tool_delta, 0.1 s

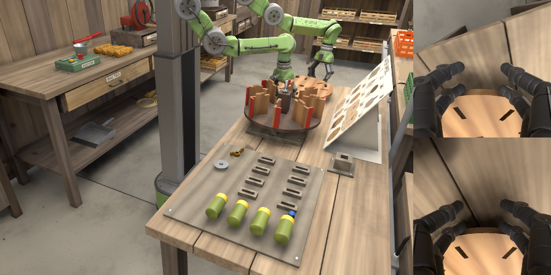R 360 580 1346, 9 99 9, -70 0 72, 50, tips 18 -33 146, 18 33 147, -18 33 147, -18 -33 147. L 606 576 1582, -9 99 -9, 70 0 -72, 50, tips 18 33 147, 18 -33 147, -18 -33 147, -18 34 146. Base. Camera 1414, 1 52 86, 100 -1 0

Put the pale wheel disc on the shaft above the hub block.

R495499484500499500501t500501500i500500500m500500500 L495500487500499500501t500500500m500500500r500499500 B500500500
